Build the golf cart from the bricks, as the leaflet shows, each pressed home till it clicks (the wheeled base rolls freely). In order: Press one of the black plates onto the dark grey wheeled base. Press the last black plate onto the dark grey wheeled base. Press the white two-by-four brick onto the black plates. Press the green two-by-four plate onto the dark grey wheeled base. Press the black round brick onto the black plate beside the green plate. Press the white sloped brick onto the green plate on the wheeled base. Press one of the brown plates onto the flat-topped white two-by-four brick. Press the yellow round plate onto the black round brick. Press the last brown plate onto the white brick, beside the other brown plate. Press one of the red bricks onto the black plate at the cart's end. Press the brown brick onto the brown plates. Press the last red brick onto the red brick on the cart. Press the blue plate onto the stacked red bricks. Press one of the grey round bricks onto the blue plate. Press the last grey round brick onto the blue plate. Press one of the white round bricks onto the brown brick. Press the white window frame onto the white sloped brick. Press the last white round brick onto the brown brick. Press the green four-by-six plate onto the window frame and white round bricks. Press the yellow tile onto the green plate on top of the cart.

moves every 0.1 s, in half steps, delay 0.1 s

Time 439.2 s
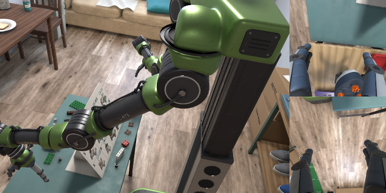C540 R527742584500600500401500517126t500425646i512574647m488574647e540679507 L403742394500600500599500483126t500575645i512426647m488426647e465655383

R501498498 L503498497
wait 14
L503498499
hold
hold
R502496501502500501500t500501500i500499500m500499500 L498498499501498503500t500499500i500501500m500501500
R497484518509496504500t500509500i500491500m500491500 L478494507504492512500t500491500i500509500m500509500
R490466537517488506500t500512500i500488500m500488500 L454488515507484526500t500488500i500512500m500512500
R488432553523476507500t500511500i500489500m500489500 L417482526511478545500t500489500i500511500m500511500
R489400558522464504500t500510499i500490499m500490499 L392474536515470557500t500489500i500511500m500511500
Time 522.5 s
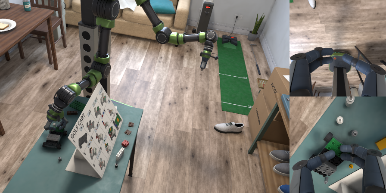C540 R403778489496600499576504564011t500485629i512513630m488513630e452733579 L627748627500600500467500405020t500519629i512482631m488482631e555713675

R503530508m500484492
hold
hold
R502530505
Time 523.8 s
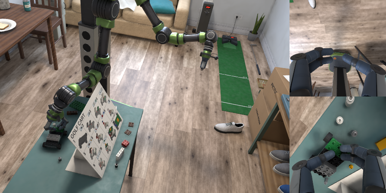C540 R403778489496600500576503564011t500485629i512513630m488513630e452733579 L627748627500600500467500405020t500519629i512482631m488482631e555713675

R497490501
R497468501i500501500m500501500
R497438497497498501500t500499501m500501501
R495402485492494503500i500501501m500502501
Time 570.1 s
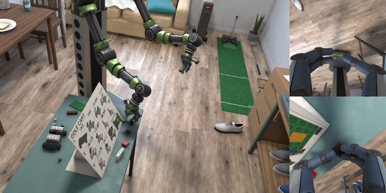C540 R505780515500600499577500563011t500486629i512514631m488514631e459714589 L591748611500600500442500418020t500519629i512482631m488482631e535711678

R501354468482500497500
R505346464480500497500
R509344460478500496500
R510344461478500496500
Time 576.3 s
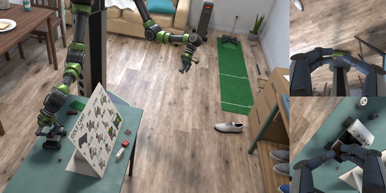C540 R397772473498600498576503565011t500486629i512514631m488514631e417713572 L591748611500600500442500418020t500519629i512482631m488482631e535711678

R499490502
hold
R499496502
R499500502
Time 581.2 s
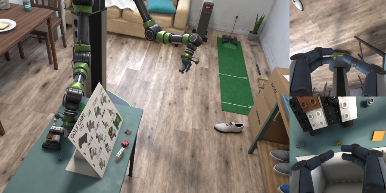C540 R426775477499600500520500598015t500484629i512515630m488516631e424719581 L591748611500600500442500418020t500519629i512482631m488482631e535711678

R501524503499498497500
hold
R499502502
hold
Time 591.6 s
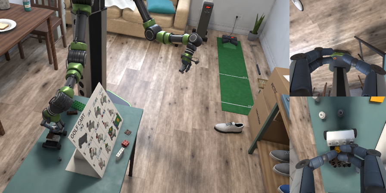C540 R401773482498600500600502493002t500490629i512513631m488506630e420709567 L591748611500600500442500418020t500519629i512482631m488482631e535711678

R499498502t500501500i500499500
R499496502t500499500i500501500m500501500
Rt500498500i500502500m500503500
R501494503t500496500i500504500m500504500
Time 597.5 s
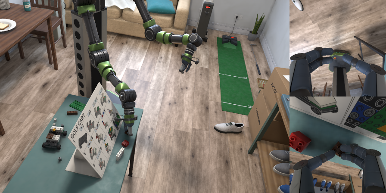C540 R502786500500600500475500597011t500486630i512513632m488514632e449717587 L591748611500600500442500418020t500519629i512482631m488482631e535711678

Rt500504497i500496497m500496497
Rt500505497i500495498
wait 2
R497472501497500501500
R494440498497502501500
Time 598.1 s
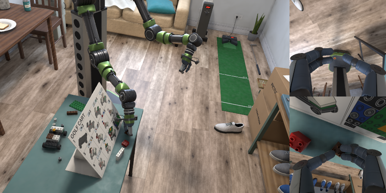C540 R502786500500600500475500597011t500486629i512514631m488514631e449717587 L591748611500600500442500418020t500519629i512482631m488482631e535711678

R489396489495508502500
R481366482492514505500
R476348478489518507500
R474340477487520506500
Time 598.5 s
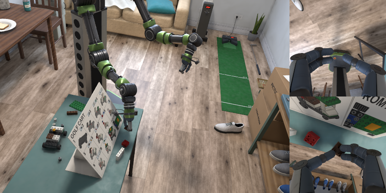C540 R501772498499600497479502598011t500486629i512513631m488514631e448718588 L591748611500600500442500418020t500519629i512482631m488482631e535711678

R474338479487522506500
R474338479488524504500
R471338480488526504500
R464340478490526503500
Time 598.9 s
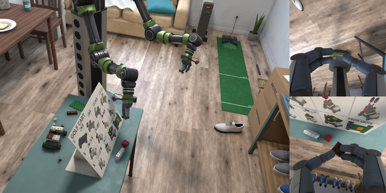C540 R496745494495599490491510599011t500486629i512513631m488514631e450716585 L591748611500600500442500418020t500519629i512482631m488482631e535711678

R443352470490528503500
R419374459491528501500
R391412448491528501500
R369448440494528500500
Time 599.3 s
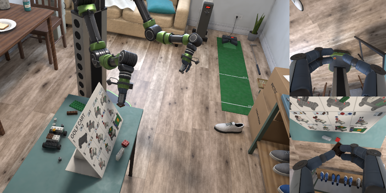C540 R490722489493599485505515599011t500486629i512513631m488514631e452710578 L591748611500600500442500418020t500519629i512482631m488482631e535711678

R354474440494528498500
R345490446495530496500
R341494457495530496500
R339498467498530495500
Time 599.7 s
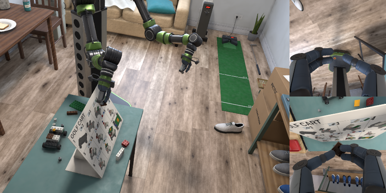C540 R464713478491598483524519595011t500486629i512513631m488514631e445709571 L591748611500600500442500418020t500519629i512482631m488482631e535711678

R339500473498530495500
R338502475500532494500
R340504470502532494500
R343508462503532493500
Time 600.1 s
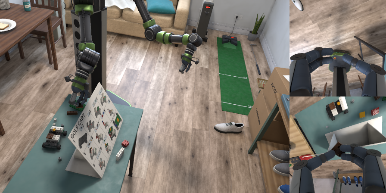C540 R436714472492598484541518589011t500486629i512513631m488514631e433709568 L591748611500600500442500418020t500519629i512482631m488482631e535711678

R357534461505532491500
R374566465505532491500
R412604484507530492500
R447632505509528493500
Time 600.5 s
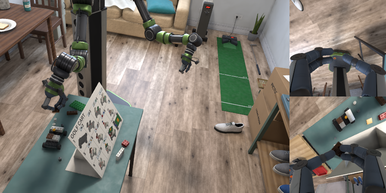C540 R411719466494599488558513580011t500486629i512513631m488514631e422706563 L591748611500600500442500418020t500519629i512482631m488482631e535711678

R478650524509526493500
R494656532509524493500
R502652535509522493500
R502642533511518493500
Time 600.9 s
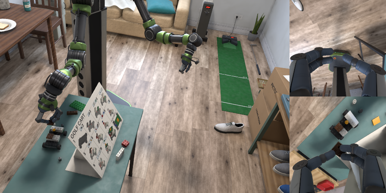C540 R405743468498600495571505570011t500486629i512513631m488514631e420709567 L591748611500600500442500418020t500519629i512482631m488482631e535711678

R503618525508512495500
R503592516
R501558509
R502530505
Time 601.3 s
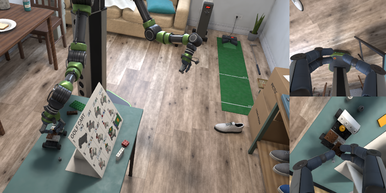C540 R405765472501600500577499564011t500486629i512513631m488514631e420711569 L591748611500600500442500418020t500519629i512482631m488482631e535711678

R501510503
R501502503
hold
R499500504
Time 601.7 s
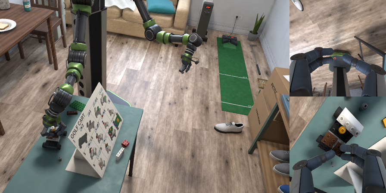C540 R405770472501600500577499564011t500486629i512513631m488514631e420711570 L591748611500600500442500418020t500519629i512482631m488482631e535711678

hold
hold
hold
R499496502499502504500
R499498504500504506500
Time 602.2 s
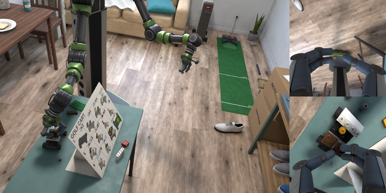C540 R405770472501600500577499564011t500486629i512513631m488514631e420712570 L591748611500600500442500418020t500519629i512482631m488482631e535711678

R499500504
R499504504
R501504503
R501504503
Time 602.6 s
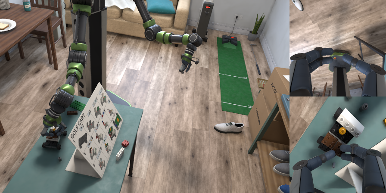C540 R405770472498600500578501563011t500486629i512513631m488514631e420711570 L591748611500600500442500418020t500519629i512482631m488482631e535711678

R499504502
R499506502
hold
R499502504
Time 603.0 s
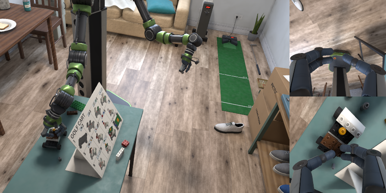C540 R405772472498600500578501563011t500486629i512513631m488514631e420711570 L591748611500600500442500418020t500519629i512482631m488482631e535711678

hold
hold
hold
hold
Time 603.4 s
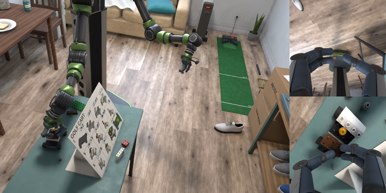C540 R405772472498600500578501563011t500486629i512513631m488514631e420711570 L591748611500600500442500418020t500519629i512482631m488482631e535711678

hold
R501504503t500510494i500492495m500492495
R500508504t500516489i500486492m500487492
R500512506t500519486i500484490m500485491
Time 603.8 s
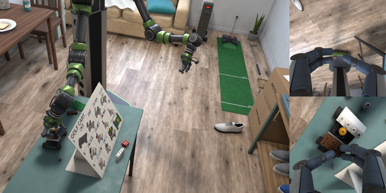C540 R405773472498600500578501563011t500486629i512513631m488514630e420711570 L591748611500600500442500418020t500519629i512482631m488482631e535711678

R502516507i500484491
R502518507
R500518506
hold
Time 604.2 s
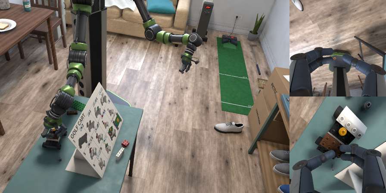C540 R405773472498600500578502563011t500485629i512513630m488513630e420711570 L591748611500600500442500418020t500519629i512482631m488482631e535711678

hold
hold
hold
R501518509500500504500
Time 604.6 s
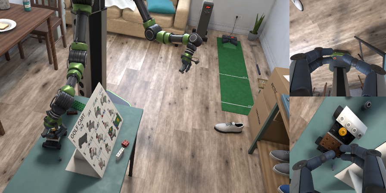C540 R405773472498600499578502563011t500485629i512513630m488514630e420711570 L591748611500600500442500418020t500519629i512482631m488482631e535711678

R503520510498500510500
hold
hold
hold
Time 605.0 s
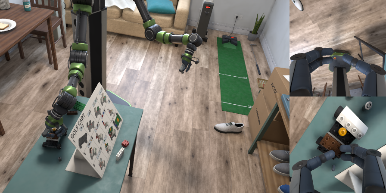C540 R405774473493600498578507563011t500485629i512513630m488513629e421712571 L591748611500600500442500418020t500519629i512482631m488482631e535711678

hold
R499508502t500511494i500492496m500492497
R500500500t500501500i500499500m500499500
R498496499t500499500i500501500m500501500
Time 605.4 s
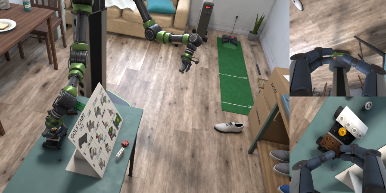C540 R405774473493600498578507563011t500485629i512513630m488513629e422712571 L591748611500600500442500418020t500519629i512482631m488482631e535711678

R498494499
R500492500
R499486502
R502464501498498499500i500502500
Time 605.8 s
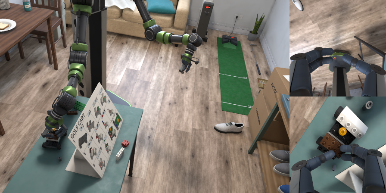C540 R405773472493600499578506563012t500484629i512514630m488514629e421712571 L591748611500600500442500418020t500519629i512482631m488482631e535711678

R501438496496496500500t500499501m500501501
R505400482491490501500
R509372471489484500500
R512352464485478501500
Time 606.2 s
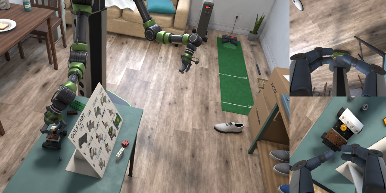C540 R406764471493600496576508564014t500484629i512515630m488515630e421713571 L591748611500600500442500418020t500519629i512482631m488482631e535711678

R514344463485476501500m500501500
R519342462485474501500
R528344466487472501500
R554358471487470501500
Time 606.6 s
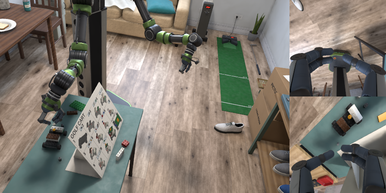C540 R408735463494599485565515574015t500483629i512515630m488515630e422710568 L591748611500600500442500418020t500519629i512482631m488482631e535711678

R584378481489470502500
R619418490490470503500
R644452499492468505500
R658480513494468504500
